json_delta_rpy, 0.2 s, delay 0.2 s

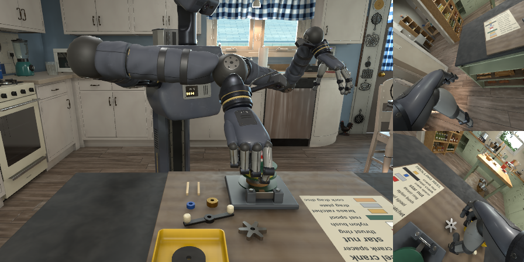R 643 -177 111, 1 7 -100, 93 -36 -2, 26, tips 16 19 106, 16 75 107, 6 44 74, -10 40 66, -21 40 59. L 377 425 211, 0 0 -100, -100 0 0, 96, tips 15 12 123, 21 -106 124, 4 -106 125, -13 -107 122, -28 -104 102. Base. Camera 989 -514 344, -83 49 -28, 51 86 0

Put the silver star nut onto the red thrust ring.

{"right": {"position": {"x": 5.2, "y": -5.7, "z": -24.2}, "rotation": {"roll": -1.3, "pitch": 0.6, "yaw": -3.2}}}
